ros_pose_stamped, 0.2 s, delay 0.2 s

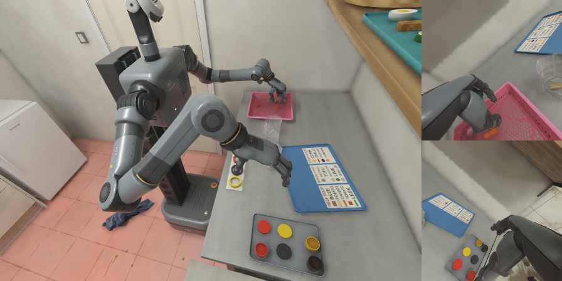R 500 -362 364, 1 1 -100, 100 8 1, 96, tips 17 -13 122, 29 106 123, 6 107 125, -18 107 121. L 557 360 117, 0 0 -100, -100 8 0, 15, tips 17 -25 123, 25 -68 125, 6 -44 75, -13 -41 66. Base. Camera 503 -676 780, -27 67 -69, 96 25 -13
right_pose: {position: {x: 0.5003, y: -0.3620, z: 0.3642}, orientation: {x: 0.676, y: 0.736, z: 0.005, w: 0.002}}
right_gripper: {position: 0.0960}
right_thumb: {thumb_x: 0.0169, thumb_y: -0.0128, thumb_z: 0.1219}
right_index: {index_x: 0.0291, index_y: 0.1060, index_z: 0.1235}
right_middle: {middle_x: 0.0056, middle_y: 0.1070, middle_z: 0.1246}
right_ring: {ring_x: -0.0180, ring_y: 0.1068, ring_z: 0.1211}
left_pose: {position: {x: 0.5573, y: 0.3604, z: 0.1169}, orientation: {x: 0.678, y: -0.735, z: 0.003, w: 0.000}}
left_gripper: {position: 0.0146}
left_thumb: {thumb_x: 0.0167, thumb_y: -0.0248, thumb_z: 0.1233}
left_index: {index_x: 0.0254, index_y: -0.0682, index_z: 0.1247}
left_middle: {middle_x: 0.0056, middle_y: -0.0435, middle_z: 0.0746}
left_ring: {ring_x: -0.0131, ring_y: -0.0406, ring_z: 0.0665}
base: {forward: 0.0000, left: 0.0000, turn_left: 0.000}

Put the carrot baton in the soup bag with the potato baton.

right_pose: {position: {x: 0.5003, y: -0.3619, z: 0.3642}, orientation: {x: 0.677, y: 0.736, z: 0.005, w: 0.002}}
right_thumb: {thumb_x: 0.0168, thumb_y: -0.0127, thumb_z: 0.1219}
left_pose: {position: {x: 0.5644, y: 0.4479, z: 0.0884}, orientation: {x: 0.695, y: -0.719, z: 0.005, w: -0.003}}
left_gripper: {position: 0.0149}
left_thumb: {thumb_x: 0.0169, thumb_y: -0.0251, thumb_z: 0.1233}
left_index: {index_x: 0.0253, index_y: -0.0682, index_z: 0.1247}
left_middle: {middle_x: 0.0056, middle_y: -0.0439, middle_z: 0.0745}
left_ring: {ring_x: -0.0132, ring_y: -0.0406, ring_z: 0.0666}
